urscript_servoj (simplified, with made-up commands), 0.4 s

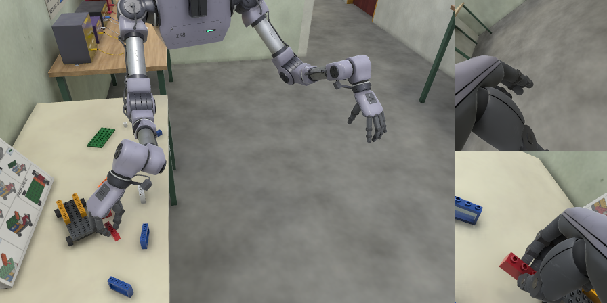R joints 40 10 55 -28 -77 64, 640 -469 80, 2 -4 -100, 38 -92 5, 9, tips 15 33 124, 21 58 125, 5 57 126, -11 40 61, -27 38 55. L joints 26 26 93 25 -82 1, 593 425 134, 0 0 -100, -100 0 0, 96, tips 15 12 123, 26 -105 124, 5 -106 125, -16 -106 122, -40 -102 103. Torso joints 387. Base. Camera 1337 -413 846, -72 31 -62, 40 92 0
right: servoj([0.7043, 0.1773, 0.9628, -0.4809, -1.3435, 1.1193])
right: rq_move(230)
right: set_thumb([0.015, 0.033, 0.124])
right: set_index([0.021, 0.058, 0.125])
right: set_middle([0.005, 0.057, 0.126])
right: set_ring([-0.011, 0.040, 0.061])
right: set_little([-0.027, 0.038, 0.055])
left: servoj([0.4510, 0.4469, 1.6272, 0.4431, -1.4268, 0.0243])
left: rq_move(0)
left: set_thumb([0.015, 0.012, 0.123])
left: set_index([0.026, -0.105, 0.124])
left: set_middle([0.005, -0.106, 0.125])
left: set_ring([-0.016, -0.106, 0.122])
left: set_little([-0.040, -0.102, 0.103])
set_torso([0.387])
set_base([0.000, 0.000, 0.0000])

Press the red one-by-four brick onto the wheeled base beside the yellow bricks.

right: servoj([0.5769, 0.2776, 1.2340, -0.2530, -1.3327, 0.8077])
right: rq_move(255)
right: set_thumb([0.018, 0.063, 0.111])
right: set_index([0.020, 0.043, 0.119])
right: set_middle([0.005, 0.041, 0.117])
right: set_ring([-0.011, 0.041, 0.057])
right: set_little([-0.027, 0.039, 0.053])
set_base([0.000, 0.000, 0.0004])
